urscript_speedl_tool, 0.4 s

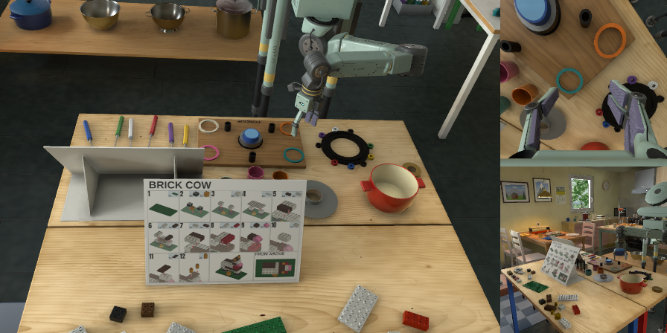R 275 1015 1208, -1 100 0, 66 1 75, 84. Base. Camera 1139, 7 71 70, 100 -9 0

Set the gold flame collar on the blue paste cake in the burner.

speedl(in_tool([-0.190, 0.125, 0.010, 0.00, 0.00, 0.00]), a=5)
rq_move(77)
set_base([0.000, 0.000, 0.000])
